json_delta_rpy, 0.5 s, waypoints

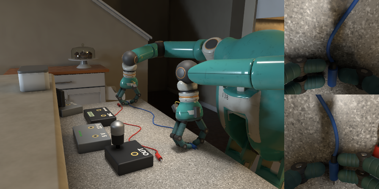R 413 -424 912, -2 -14 -99, 100 -4 -2, 15, tips 0 -17 130, 12 15 131, -12 15 131. L 445 99 911, 0 15 -99, -100 5 0, 14, tips 0 16 129, 12 -15 130, -12 -15 130. Base. Camera 902 615 1250, -47 -85 -24, -88 48 0

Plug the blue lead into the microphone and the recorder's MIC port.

{"right": {"position": {"x": -0.1, "y": -0.1, "z": 0.0}, "grip": 0.04, "thumb": {"thumb_x": 0.0, "thumb_y": 5.3, "thumb_z": -0.9}, "index": {"index_x": 0.0, "index_y": -7.9, "index_z": 0.0}, "middle": {"middle_x": 0.0, "middle_y": -0.9, "middle_z": -0.8}}, "left": {"position": {"x": -1.0, "y": -0.4, "z": -0.6}, "rotation": {"roll": 0.1, "pitch": 0.2, "yaw": -0.1}, "grip": 0.02, "thumb": {"thumb_x": 0.0, "thumb_y": -3.4, "thumb_z": 0.2}, "index": {"index_x": 0.0, "index_y": 7.2, "index_z": 1.3}, "middle": {"middle_x": 0.0, "middle_y": 5.8, "middle_z": 0.1}}, "base": {"forward": -0.3, "left": 0.0, "turn_left": 0.0}}
